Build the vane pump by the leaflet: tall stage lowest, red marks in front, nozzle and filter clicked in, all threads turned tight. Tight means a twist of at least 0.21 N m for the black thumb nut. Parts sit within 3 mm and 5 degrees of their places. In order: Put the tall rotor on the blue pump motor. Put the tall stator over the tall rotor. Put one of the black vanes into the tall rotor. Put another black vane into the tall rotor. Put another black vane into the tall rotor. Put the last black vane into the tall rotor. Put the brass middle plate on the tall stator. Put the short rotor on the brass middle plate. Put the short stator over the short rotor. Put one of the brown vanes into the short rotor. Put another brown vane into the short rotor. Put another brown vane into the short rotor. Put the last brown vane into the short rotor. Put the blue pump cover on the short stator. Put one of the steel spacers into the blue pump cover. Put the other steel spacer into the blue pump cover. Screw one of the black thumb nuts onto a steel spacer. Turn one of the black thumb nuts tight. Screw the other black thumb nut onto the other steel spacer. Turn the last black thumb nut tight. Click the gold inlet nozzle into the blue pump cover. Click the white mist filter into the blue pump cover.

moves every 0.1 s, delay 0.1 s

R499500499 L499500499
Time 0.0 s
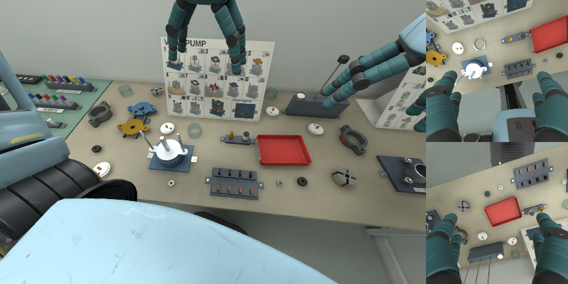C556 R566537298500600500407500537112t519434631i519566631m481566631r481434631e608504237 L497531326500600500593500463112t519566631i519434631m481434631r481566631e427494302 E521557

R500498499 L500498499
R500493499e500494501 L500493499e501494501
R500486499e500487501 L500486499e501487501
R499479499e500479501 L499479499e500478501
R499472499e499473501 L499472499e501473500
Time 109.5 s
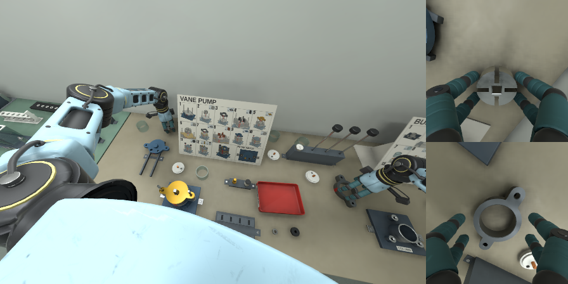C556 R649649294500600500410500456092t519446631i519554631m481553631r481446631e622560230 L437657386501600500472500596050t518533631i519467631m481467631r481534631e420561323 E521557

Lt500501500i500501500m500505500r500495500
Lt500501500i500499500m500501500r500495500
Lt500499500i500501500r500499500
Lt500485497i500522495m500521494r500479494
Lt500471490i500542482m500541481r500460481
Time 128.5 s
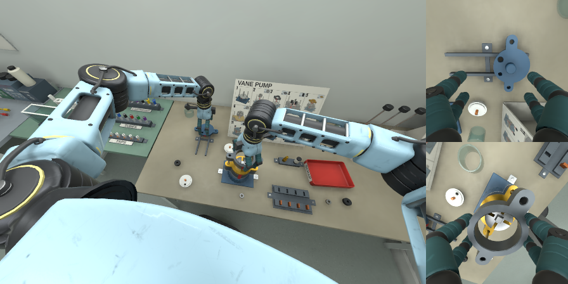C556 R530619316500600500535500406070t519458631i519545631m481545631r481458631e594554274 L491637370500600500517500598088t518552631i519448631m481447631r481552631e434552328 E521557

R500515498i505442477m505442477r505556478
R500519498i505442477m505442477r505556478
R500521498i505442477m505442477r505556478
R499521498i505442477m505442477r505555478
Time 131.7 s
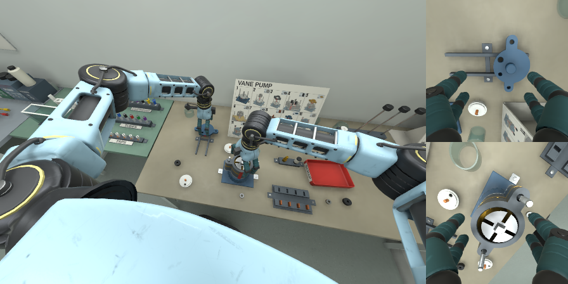C556 R530627316500600500535500406093t519445631i519554631m481554631r481446631e593558274 L491637371500600500517500598088t518552631i519448631m481447631r481552631e434552328 E521557

hold
hold
hold
R503497496500499500500t500507501i500495500m500494500r500505500
R506493493500497500500t500513501i500489500m500488500r500511500
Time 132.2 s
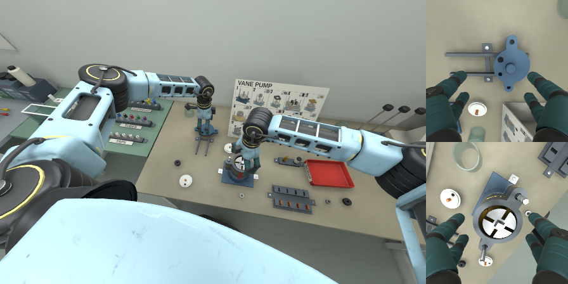C556 R531625316500600500535500406093t519445631i519554631m481554631r481446631e594557274 L491637371500600500517500598088t518552631i519448631m481447631r481552631e434552328 E521557

R511487488500495500500t500513500i500489500
R515482483500493500500t500511500i500489500m500488500r500511500
R521477479500490500500t500511500i500489500m500488500r500511500
R525475475499487500500t500512500i500489500m500488500r500511500
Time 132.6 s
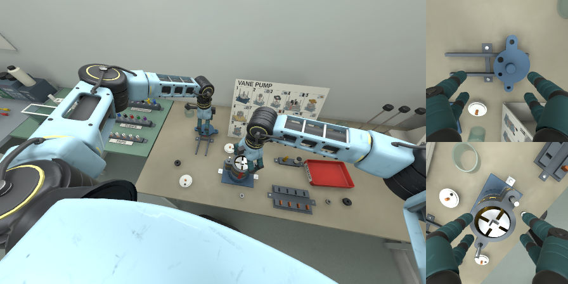C556 R533622313500600500539500408069t519459631i519544631m481543631r481456631e597555272 L491637370501600500517500598088t518552631i519448631m481447631r481552631e434552328 E521557

R529475472499485500500t500512500i500489500m500488500r500511500
R530477470499483500500t500512500i500488500m500488500r500511500
R531481469500483500500t500512500i500488500m500488500r500512500
R531485469500483500500t500512500i500487500m500487500r500513500
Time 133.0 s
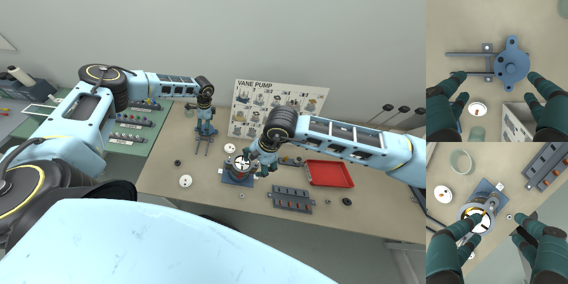C556 R541615306499600500552500414043t519473631i519531632m481530631r481468632e605551265 L491637371500600500517500598088t518552631i519448631m481447631r481552631e434552328 E521557

R530491470500483499500t500506500i500488500m500489500r500513500
R530496470499482499500t500505500i500494500m500494500r500507500e523494467
R528502471499482499500t500502499i500497499r500504499e521496467
R528508472499482500500t500508497i500490496m500490496r500510496e518498467
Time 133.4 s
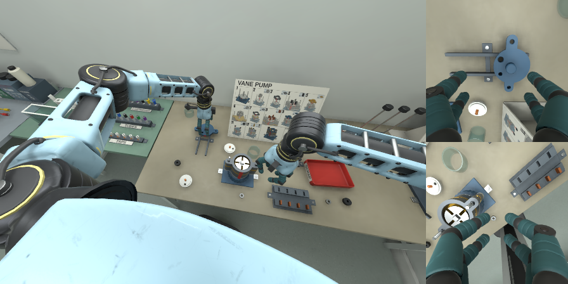C556 R550611297500600500566500425020t519483632i519518632m481518631r481481632e614549255 L491637371500600500517500598088t518552631i519448631m481447631r481552631e434552328 E521557

R525515474499483500500t500501500i500497500m500498500r500503500
R523521476500483500500r500501500
R520526479500483500500
R518530481500483500500
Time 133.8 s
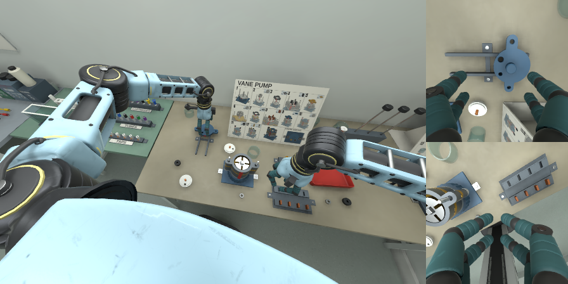C556 R558615289500600500579500438012t519486631i519514631m481514630r481486631e619549245 L491637371500600500517500598088t518552631i519448631m481447631r481552631e434552328 E521557

R516534483500483500500t500499500i500501500m500501500
R515536485500482500500
R514539485500482500500
R513540486500483499500
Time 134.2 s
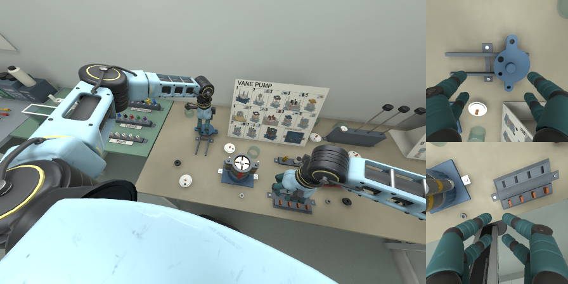C556 R563625284500600500589500454015t519485631i519515631m481515631r481485631e622552238 L491637371500600500517500598088t518552631i519448631m481447631r481552631e434552328 E521557

R513542485500483499500
R513543485500484500500
R513541486500486500500
R512536487501488500500
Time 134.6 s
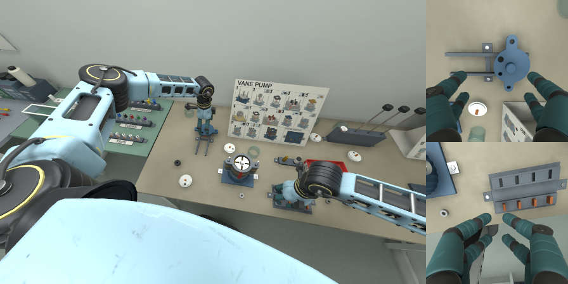C556 R567637280500600499595500470015t519485631i519516631m481515631r481485631e622556234 L491637371500600500517500598088t518552631i519448631m481447631r481552631e434552328 E521557

R510529489501491500500
R507522491501493500500
hold
R502507497
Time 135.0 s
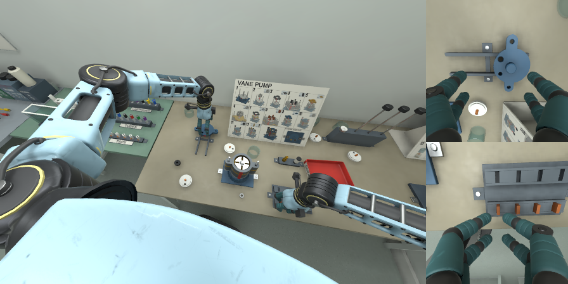C556 R571647277500600500598500481015t519485631i519516631m481515631r481485631e622559232 L491637371500600500517500598088t518552631i519448631m481447631r481552631e434552328 E521557

hold
hold
hold
hold
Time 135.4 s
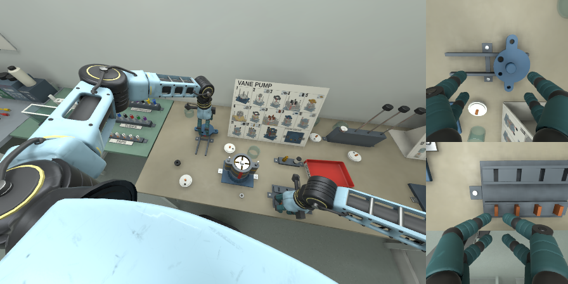C556 R571649276500600500599500483015t519485631i519516631m481515631r481485631e622560231 L491637371500600500517500598088t518552631i519448631m481447631r481552631e434552328 E521557

hold
hold
R498500500e500498504
Re499498506
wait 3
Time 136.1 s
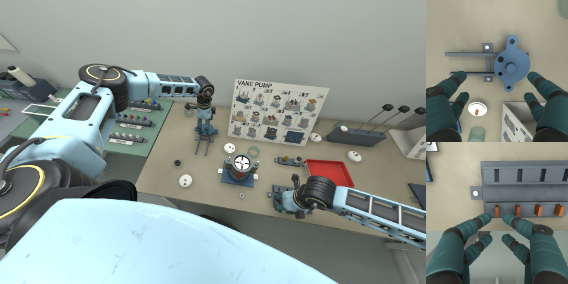C556 R571649277500600500599500483015t519485631i519516631m481515631r481485631e622559232 L491637371500600500517500598088t518552631i519448631m481447631r481552631e434552328 E521557

hold
R500505500
R500511500
R500516500
R500518500
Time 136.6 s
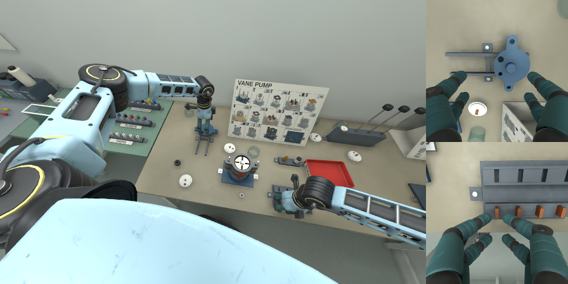C556 R571651277500600500599500483015t519485631i519516631m481515631r481485631e622559233 L491636371500600500517500598088t518552631i519448631m481447631r481552631e434552328 E521557

R499513499
hold
R499503499
hold
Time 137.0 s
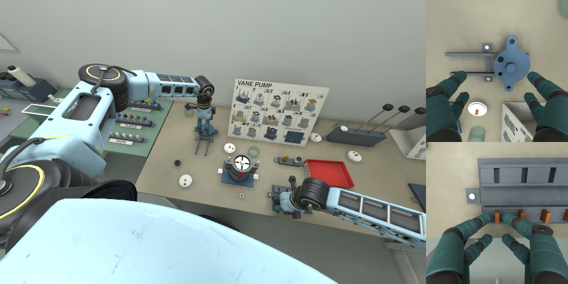C556 R571655277500600500599500483015t519485631i519516631m481515631r481485631e621561234 L491636371500600500517500598088t518552631i519448631m481447631r481552631e434552328 E521557

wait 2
Rt500505500i500495500m500495500r500504500
hold
Rt500505500i500495500m500495500r500504500
Rt500505500i500495500m500495500r500504500
